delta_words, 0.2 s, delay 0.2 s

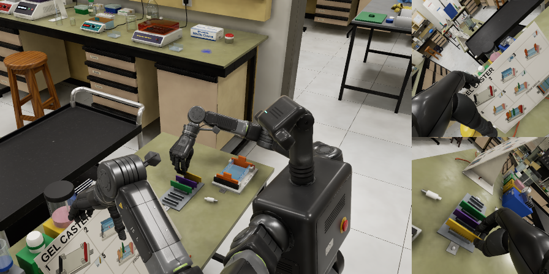R -78 927 1240, -4 100 -6, -50 -7 -86, 0, tips 15 39 124, 24 54 125, 6 54 125, -10 40 63, -21 39 57. L -226 642 656, 0 100 0, 80 0 -60, 96, tips 15 12 123, 21 -106 124, 4 -106 125, -13 -107 122, -28 -104 102. Base. Camera 975, 0 53 85, 100 -1 0

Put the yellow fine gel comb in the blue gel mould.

R right 18 up 63 tipnear 1 tipleft 1t501510497i499494498m499494498r500500495l501500497 L right 0 tipaway 0 B500500500
